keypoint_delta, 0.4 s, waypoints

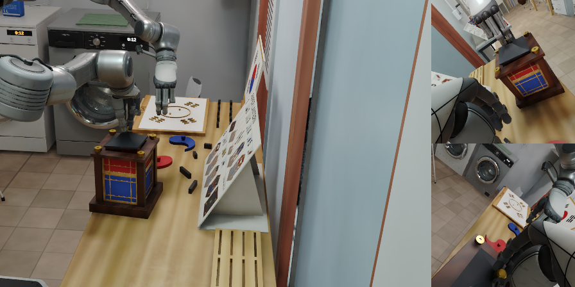R -222 607 1427, 5 100 -1, 9 0 100, 7, tips 17 40 133, 25 65 135, 7 62 134, -11 46 60. L -143 639 1666, 0 100 0, -13 0 99, 27, tips 15 -29 134, 25 -72 135, 7 -72 135, -11 -43 71. Base. Camera 842, 2 41 91, 100 -4 0

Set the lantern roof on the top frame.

R498503503500500507499500492t499523491i497485494m500490495r500499500 L500500500500500505501500496t500500500i500500500m500499500r499500500 B500500500
